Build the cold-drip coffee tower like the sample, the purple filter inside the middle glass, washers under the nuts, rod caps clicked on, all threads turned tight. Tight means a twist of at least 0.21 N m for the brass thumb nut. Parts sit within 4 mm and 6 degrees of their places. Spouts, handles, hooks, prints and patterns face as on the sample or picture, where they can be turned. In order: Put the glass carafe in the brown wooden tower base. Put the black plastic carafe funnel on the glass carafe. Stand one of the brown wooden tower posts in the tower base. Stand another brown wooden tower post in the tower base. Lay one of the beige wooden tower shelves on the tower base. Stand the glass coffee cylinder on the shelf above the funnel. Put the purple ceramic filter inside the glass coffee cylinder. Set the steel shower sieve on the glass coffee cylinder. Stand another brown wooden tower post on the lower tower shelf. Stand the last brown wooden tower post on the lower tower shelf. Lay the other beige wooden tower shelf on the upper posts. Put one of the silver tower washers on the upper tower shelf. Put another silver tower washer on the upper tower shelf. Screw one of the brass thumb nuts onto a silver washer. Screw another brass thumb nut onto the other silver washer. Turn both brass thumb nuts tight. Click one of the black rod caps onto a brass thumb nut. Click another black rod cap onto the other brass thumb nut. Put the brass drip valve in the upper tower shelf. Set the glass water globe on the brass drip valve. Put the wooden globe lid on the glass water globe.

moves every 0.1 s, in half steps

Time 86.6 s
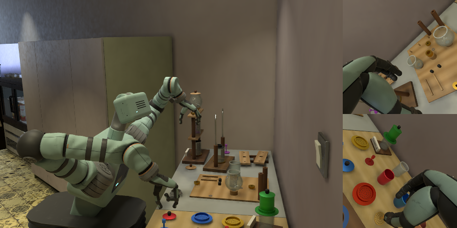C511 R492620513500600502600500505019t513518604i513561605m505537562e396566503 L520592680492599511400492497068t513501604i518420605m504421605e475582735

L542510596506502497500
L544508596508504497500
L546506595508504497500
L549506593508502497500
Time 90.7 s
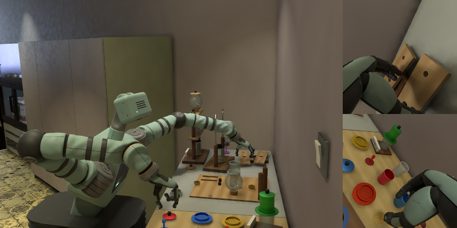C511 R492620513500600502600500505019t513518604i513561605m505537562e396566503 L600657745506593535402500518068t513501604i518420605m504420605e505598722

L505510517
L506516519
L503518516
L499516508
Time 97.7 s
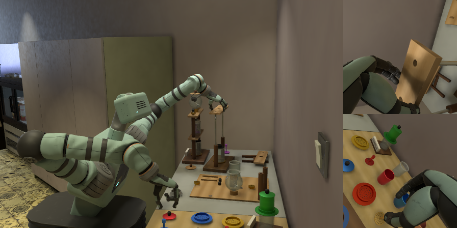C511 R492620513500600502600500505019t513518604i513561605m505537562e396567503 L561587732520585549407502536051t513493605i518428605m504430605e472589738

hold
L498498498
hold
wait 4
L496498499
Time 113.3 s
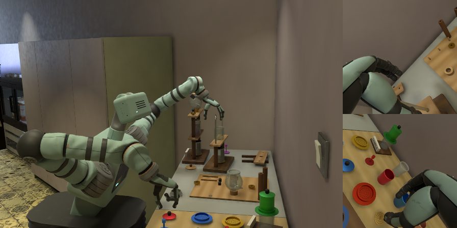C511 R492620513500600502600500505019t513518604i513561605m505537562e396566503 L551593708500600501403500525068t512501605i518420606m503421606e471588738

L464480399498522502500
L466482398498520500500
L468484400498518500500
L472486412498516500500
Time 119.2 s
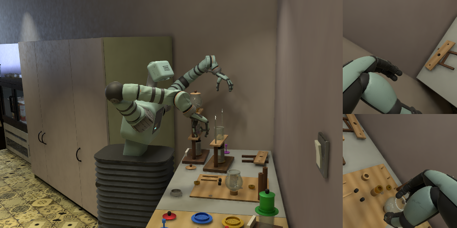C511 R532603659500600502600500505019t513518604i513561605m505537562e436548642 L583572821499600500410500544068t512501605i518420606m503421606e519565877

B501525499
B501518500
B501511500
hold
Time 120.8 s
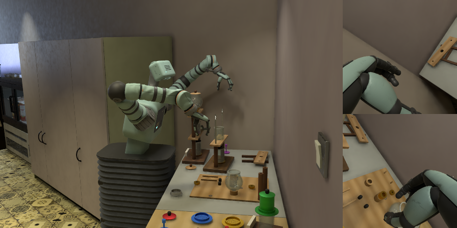C511 R533603665500600502600500504019t513518604i513561605m505537562e438548651 L585572827500600500410500544062t512505604i516416605m503444597e522565885

Lt500507499i496494498m502527463
Li498496499m501512476
hold
Lm500501495
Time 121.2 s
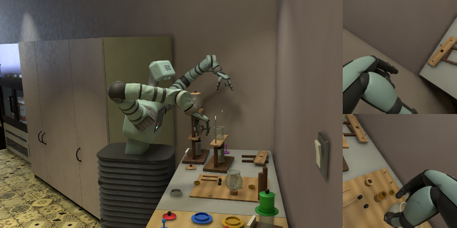C511 R533603665500600502600500504019t513518604i513561605m505537562e438548651 L585572827500600500410500544061t512510603i513410604m505464566e522565885

hold
L498504498500502500500t501495501i500506502
L497516494500506500500t501490501i500511502
L498532488500512500500t500488501i500511501
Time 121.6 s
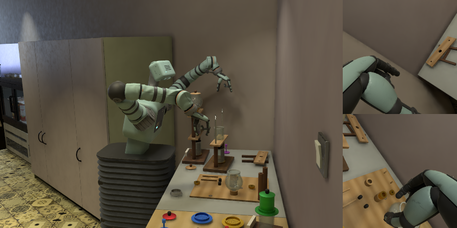C511 R533603665500600502600500504019t513518604i513561605m505537562e438548651 L585575826499600500412500547049t513503605i513419606m505464563e521565886

L496548480500516500500t500488500i500511500
L495562474500520500500t500489500i500510500
L497576470500524500500t500488500i500511500
L496586464500526498500t500488500i500511500
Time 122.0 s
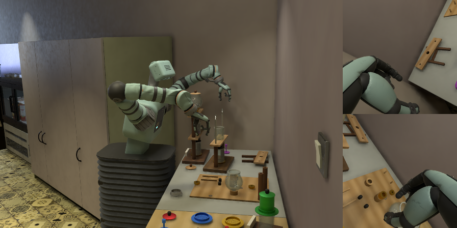C511 R533603665500600502600500504019t513518604i513561605m505537562e438548651 L585590820500600501421499561028t513489605i513432606m505464563e520568887

L495590460498526498500t500490500i500511500
L495590460498526500500t500499500i500503500
L495588458500526500500t500494499i500508499m500500498
L496588454500524500500t500498500i500503500m501500500
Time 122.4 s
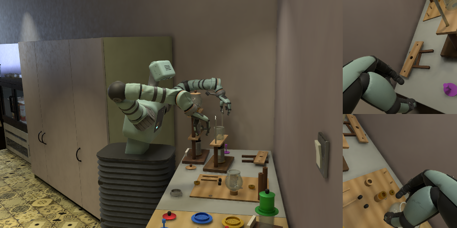C511 R533603665500600502600500504019t513518604i513561605m505537562e438548651 L584611810500600500434500576017t513482604i513441605m505464561e524574886

L495586452500522500500t500497499i500504499
L493578452498522500500t501492499i501509498m500500499
L493566452498520498500t500499500i500499500m500499500
L495562462500516498500e531538480
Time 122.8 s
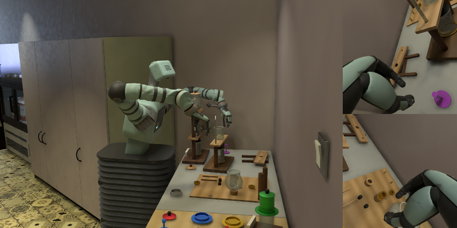C511 R533603665500600502600500504019t513518604i513561605m505537562e438548651 L584628800500600500447500585011t513478604i513445605m505463561e533584883

L496566478500514500500i499495501m500500501
L497566492500514500500
L498566500500512498500
L498556502500510498500
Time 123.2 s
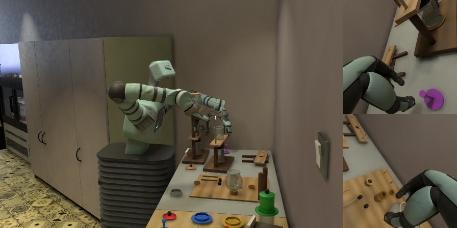C511 R533603665500600502600500504019t513518604i513561605m505537562e438548651 L584643798500600500456500590014t513480604i513442605m505463562e535591881

L498540500500506500500
L498522500
L498508500
hold
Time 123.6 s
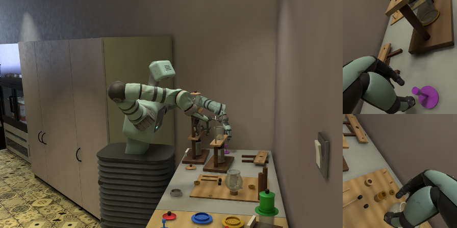C511 R533603665500600502600500504019t513518604i513561605m505537562e438548651 L584648798500600500457500590014t513480604i513442605m505463562e536595881

hold
L497506496
L494516491
L494522491
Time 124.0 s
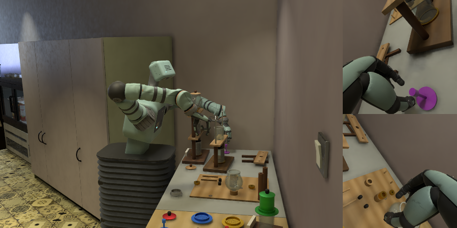C511 R533603665500600502600500504019t513518604i513561605m505537562e438548651 L583650797500600500457500590014t513480604i513442605m505463562e536596880

L497522494
L498518498
L498514500
hold
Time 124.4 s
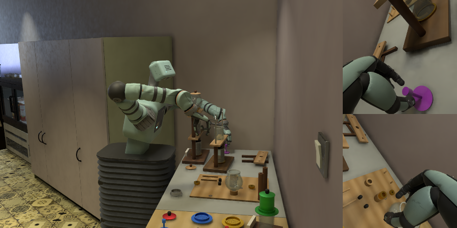C511 R533603665500600502600500504019t513518604i513561605m505537562e438548651 L583655796500600500457500590014t513480604i513442605m505463562e537599879

hold
hold
Lt500495500i500505500
hold
Li500505500
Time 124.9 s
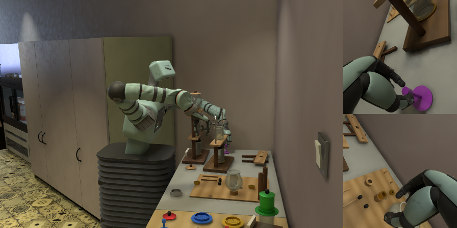C511 R533603665500600502600500504019t513518604i513561605m505537562e438548651 L583655796500600500457500590008t513476604i513446605m505464562e537599879

Lt499496500i500505500
Li500505500
Lt500496500i501506500
Lt500499500i500502500
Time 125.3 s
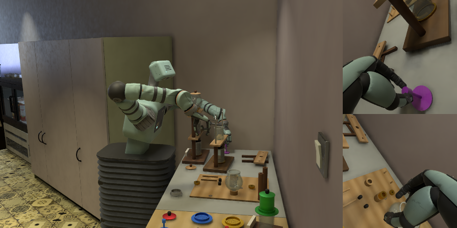C511 R533603665500600502600500504019t513518604i513561605m505537562e438548651 L583655796500600500457500590004t513474605i513450606m505464562e537599879

Lt501495499i501505498m500500499
Lt501492497i501508496m500500497
Li501508497
Lt501491498i501508498m500500497
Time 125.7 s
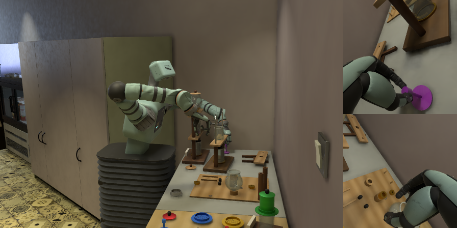C511 R533603665500600502600500504019t513518604i513561605m505537562e438548651 L583655796500600500457500590003t513473604i513451605m505463560e537599879

Lt501491498m500500497
hold
Lm500500497
hold
L498490500
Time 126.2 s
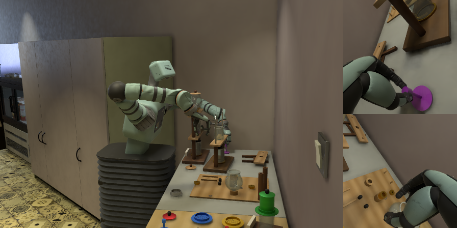C511 R533603665500600502600500504019t513518604i513561605m505537562e438548651 L583655796500600500457500590003t513472604i513451606m506463556e537599879

L498478500m500500498
L496462501500506500500
L494448499500512500500
L487432496500518500500m500499498
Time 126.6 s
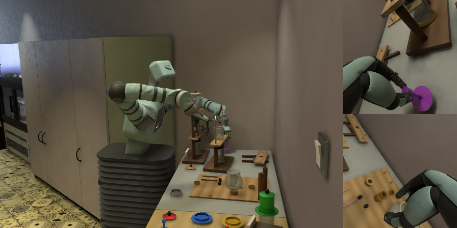C511 R533603665500600502600500504019t513518604i513561605m505537562e438548651 L583648796500600500461500592003t513472604i513450606m506463554e537596880

L480418491500524500500
L469410485500528500500
L460408479498530500500
L455410474498530500500
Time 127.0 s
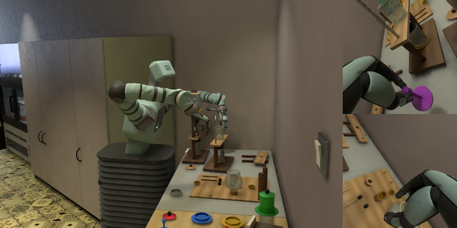C511 R533603665500600502600500504019t513518604i513561605m505537562e438548651 L577630793501600500480500598003t513472604i513450606m506462553e537588879

L454412468500532500500
L450416460500532502500
L451420454500532502500
L452424448500532502500
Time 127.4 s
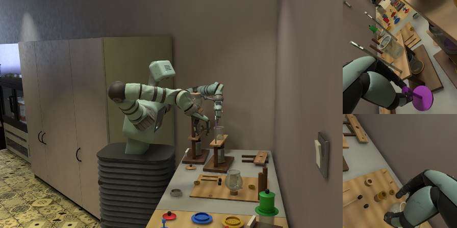C511 R533603665500600502600500504019t513518604i513561605m505537562e438548651 L566611784500600500504500600003t513472604i513450606m506462553e543583873

L455426441500532500500
L462428434498532500500
L468434426498534502500
L478440421500534502500
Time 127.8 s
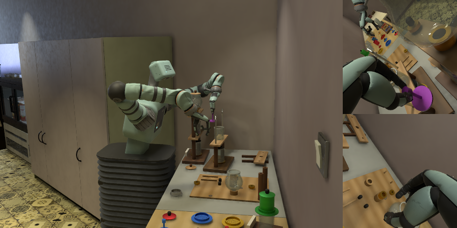C511 R533603665500600502600500504019t513518604i513561605m505537562e438548651 L558596769500600500529500596003t513472604i513450606m506462553e553577857

L489446417500534500500
L501456414498532500500
L509470417498530498500
L517484426498528498500
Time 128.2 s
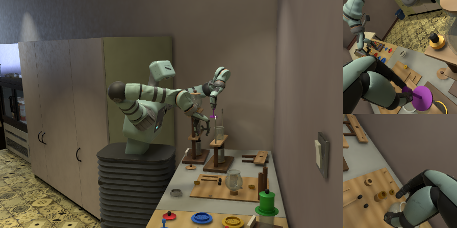C511 R533603665500600502600500504019t513518604i513561605m505537562e438548651 L559587750499600501552500585003t513472604i513450606m506462553e560573833

L524498439498524500500
L522514455498520500500
L517526472498516498500
L510530488498510498500
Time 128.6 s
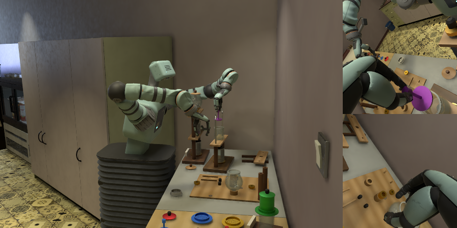C511 R533603665500600502600500504019t513518604i513561605m505537562e438548651 L563590739499600501565500576003t513472604i513450606m506462553e561574819

L504530499498506498500
L499522504
L498508502
L498500502
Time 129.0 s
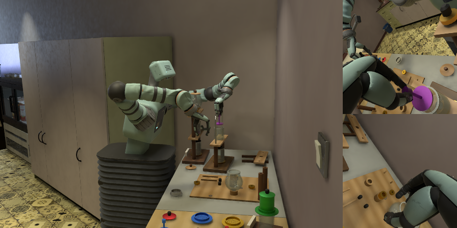C511 R533603665500600502600500504019t513518604i513561605m505537562e438548651 L564595738499600500568501574003t513472604i513450606m506462553e562578818

hold
hold
hold
hold
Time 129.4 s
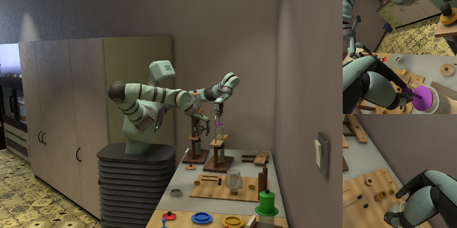C511 R533603665500600502600500504019t513518604i513561605m505537562e438548651 L564595738500600500567500574003t513472604i513450606m506462553e562578818

L499496506
hold
hold
hold
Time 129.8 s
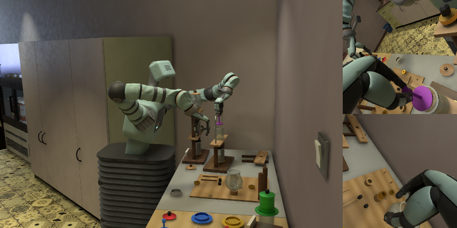C511 R533603665500600502600500504019t513518604i513561605m505537562e438548651 L564595739500600500567501574003t513472604i513450606m506462553e562578819

L496508501
L496516501
L496512501
L496504501
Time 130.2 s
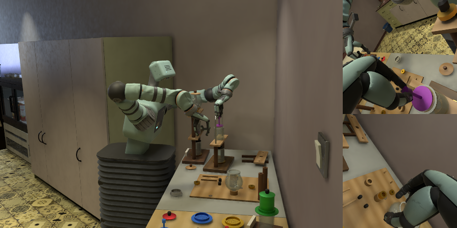C511 R533603665500600502600500504019t513518604i513561605m505537562e438548651 L564598738500600500567500574003t513472604i513450606m506462553e562580819

L498500502
hold
hold
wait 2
L496498503
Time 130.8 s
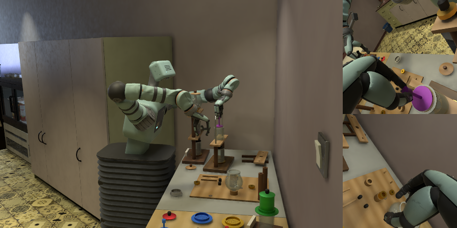C511 R533603665500600502600500504019t513518604i513561605m505537562e438548651 L564598738500600500567500574003t513472604i513450606m506462553e562580819

L496500501e500494498
L498502500
L498504502
L498510502
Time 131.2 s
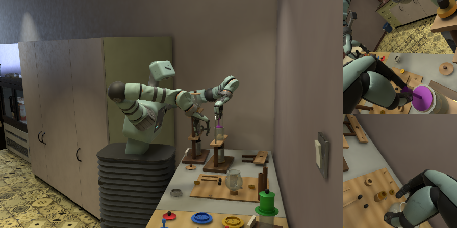C511 R533603665500600502600500504019t513518604i513561605m505537562e438548651 L563600738500600500567500574003t513472604i513450606m506462553e562580819

L498518502
L499534504
L499548504
L498548502
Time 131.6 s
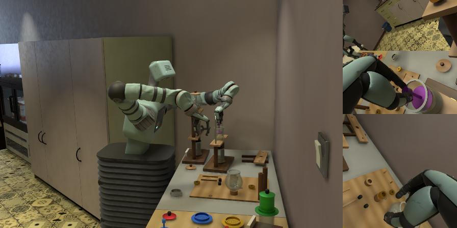C511 R533603665500600502600500504019t513518604i513561605m505537562e438548651 L564609738500600500567500574003t513472604i513450606m506462553e562585820

L496542503
L496530503
L498518502
L498508502
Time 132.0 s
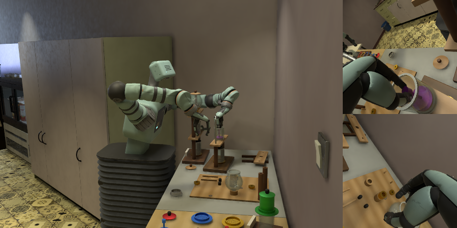C511 R533603665500600502600500504019t513518604i513561605m505537562e438548651 L564615738500600500567500574003t513472604i513450606m506462553e563590821

hold
hold
hold
R492506491t500494500i499506500 Lt501496499i501504499
R484518478500498500500t500488500i499512500 L498492502t500501500i500501500
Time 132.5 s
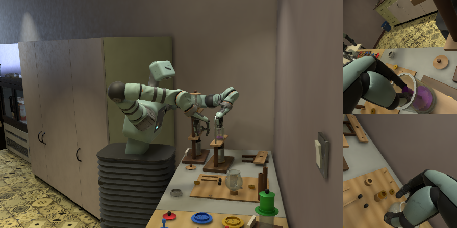C511 R533604664500600502600500504020t513517604i513562605m505537562e437548651 L564615738500600500567500574004t513472604i513450606m506462553e563590821

R474532466500496500500t500485500i500515500 L498478502i500499500
R466544455498494500500i500510500 L496464503500498500500t500501500i500498500
R456556449498492500500t500494500 L496452503500496500500t500502500i500498500
R450566448498488500500 L498442502500490500500t500503500i499497500
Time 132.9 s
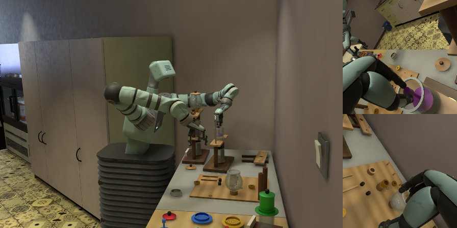C511 R526614654500600502600500509041t513503604i513576606m505537562e432550652 L563609738499600500566501575007t513474605i513448606m506462553e562586821

R444572451498486500500 L497432507500480500500t500502500i499496500m500501502
R442574458498484500500 L496428513500472500500i500498500m500500504
R439576468498482500500 L492430526500468500500m500501507
R439580476498480500500 L492436536500468500500i500500499
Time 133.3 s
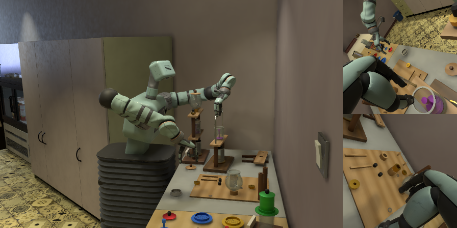C511 R514631644501600502598499521042t512502604i513576606m505537562e427556650 L563594741500600500551500586010t513476605i513445606m506463557e561576826

R439580489496478503500 L491450550500470500500m500499503
R443580498496478503500 L491464563500470500500m500500502
R452572507498478500500 L493478576500466500500
R466560512498480500500 L495488584500464502500m499501503
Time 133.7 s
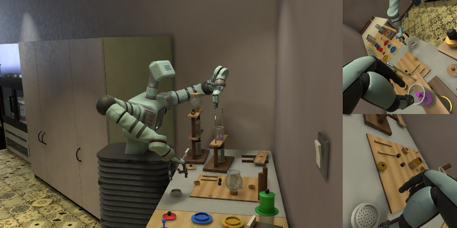C511 R503649643501600501593499537043t512502604i513576606m505537562e424563648 L561586754500600499528501596010t513476605i513445605m506463560e558571842

R481544509498488502500 L497496588502464502500
R493530505498494502500 L499504587502466502500
R496516503 L502508589500464500500
L502510589500464500500
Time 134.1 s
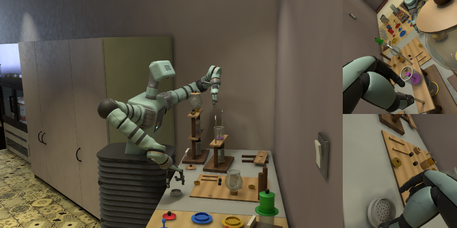C511 R500657644500600500590500543043t512502604i513576606m505537562e427566646 L561587772500600499500501600009t513476605i513445605m505464562e548569862

L502512589502464502500
L504514589502464500500
L508516588502464500500
L508516588502464502500
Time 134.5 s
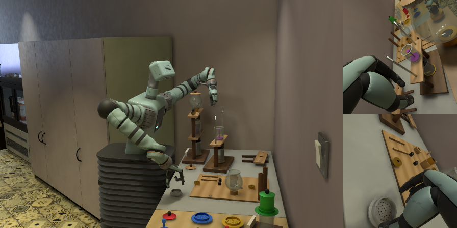C511 R500657644500600500591500542043t512502604i513576606m505537562e427566646 L562590792500600500473501596009t513476605i513445605m505464562e532569880

L510516590500464500500
L510516590500464500500
L510516590502466500500
L511516585502466500500
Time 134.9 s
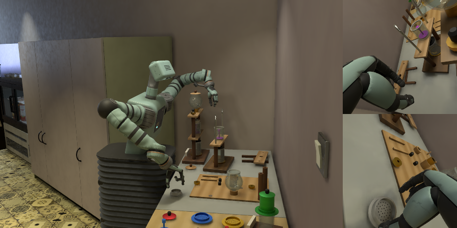C511 R500657644500600500591500542043t512502604i513576606m505537562e427566646 L564595811500600500448501585009t513476605i513445605m505464562e511565890

L511512575500470500500
L509510561500476500500
L506508546502482500500
L506504531502486500500e484500503
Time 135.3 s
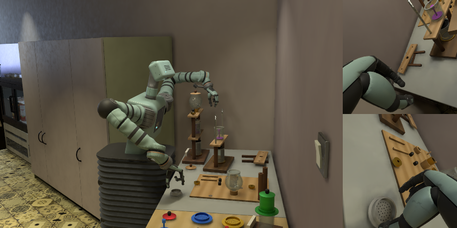C511 R500657644500600500591500542043t512502604i513576606m505537562e427566646 L566598825500600499433501574009t513476605i513445605m505464562e497561892

L503500516
hold
hold
hold
hold
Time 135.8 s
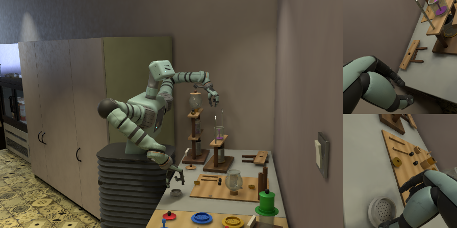C511 R500657644500600500591500542043t512502604i513576606m505537562e427566646 L567598827500600500430500572009t513476605i513445605m505464562e496561892

hold
L498498498
hold
hold
hold
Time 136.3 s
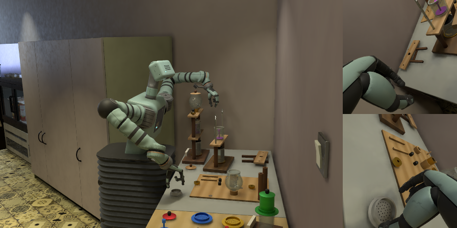C511 R500657644500600500591500542043t512502604i513576606m505537562e427566646 L567598827500600500430500572009t513476605i513445605m505464562e497561892

R500508498
R501518496
R502524498
R500524500
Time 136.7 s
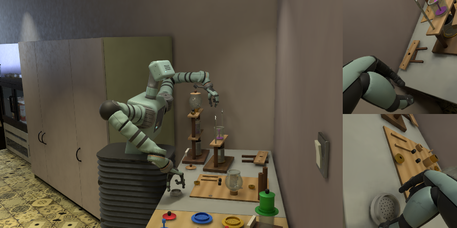C511 R501662643500600500591500542043t512502604i513576606m505537562e429568644 L567598827500600500430500572009t513476605i513445605m505464562e497561892

R498520500
R498512500
R498504502
hold
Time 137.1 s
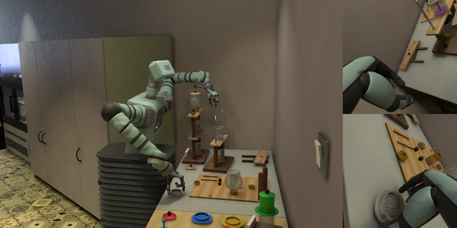C511 R501664643500600500591500542043t512502604i513576606m505537562e431569642 L567598827501600500430500572009t513476605i513445605m505464562e497561892

R498498500
hold
Rt500504500i500498500
Rt500507500i500496500
Ri500496500
Rt500505500i500496500
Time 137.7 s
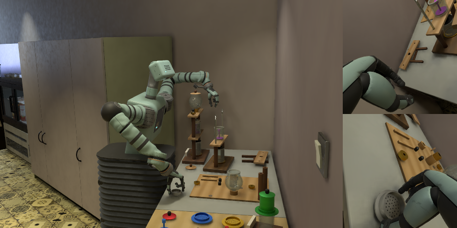C511 R501665643500600500591500542035t512507604i513573606m505537562e431569642 L567598827500600500430500572009t513476605i513445605m505464562e497561892

Rt500504500i500496500
Rt500504500i500496500
Rt500504500i500496500
Rt500504500i500496500
Rt500501500i500498500
Rt501505500i501494500m500499499
Rt501508499i501492499m500500497
hold
